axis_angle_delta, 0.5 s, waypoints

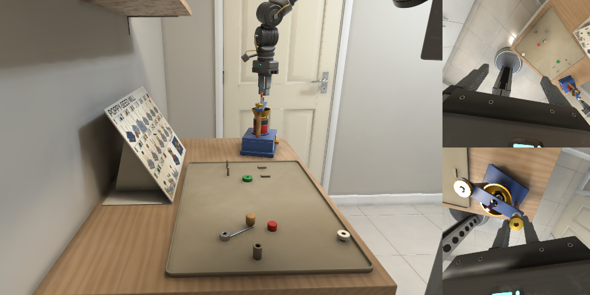R 129 -737 1089, 0 0 -100, -2 -100 0, 27. L 455 -49 1431, 0 0 -100, 0 -100 0, 110. Base. Camera 876 193 1275, -48 -81 -34, -86 51 -1

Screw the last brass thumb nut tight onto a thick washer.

right position: 0.1 0.0 -1.2; gripper: 1.7
left position: 0.0 0.0 0.0
base: 0.0 0.0 0.0
